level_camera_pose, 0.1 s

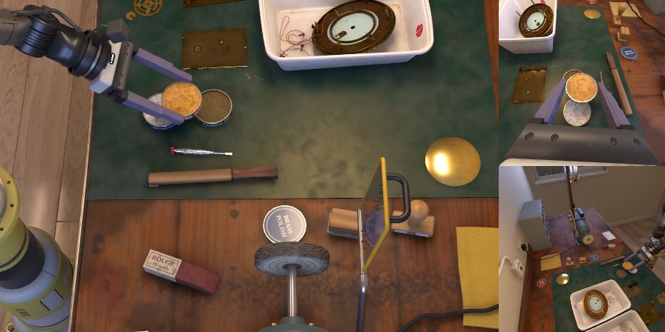R -158 1079 622, 77 63 -10, -13 0 -99, 61. Camera 1146, -4 91 42, 100 5 0
R461770405577563490487500401061

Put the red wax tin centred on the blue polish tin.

R457771406577563490487500401051
